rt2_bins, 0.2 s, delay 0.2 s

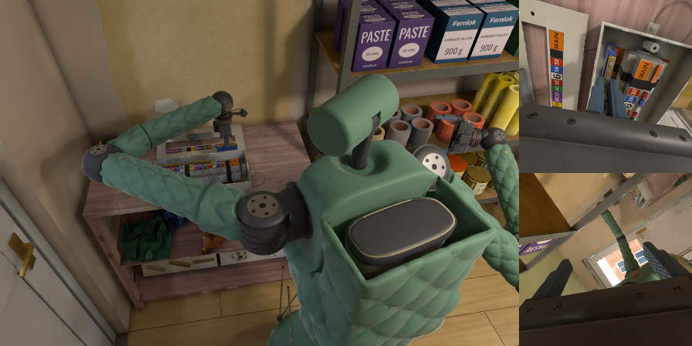R 282 -518 272, 50 86 5, -31 23 -92, 110. L 708 145 121, 3 -2 -100, -97 24 -3, 7. Base. Camera -461 454 1139, 66 -26 -71, -38 -92 -2

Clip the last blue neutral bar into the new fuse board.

0 128 128 128 128 128 128 0 127 129 107 125 123 128 255 128 128 128
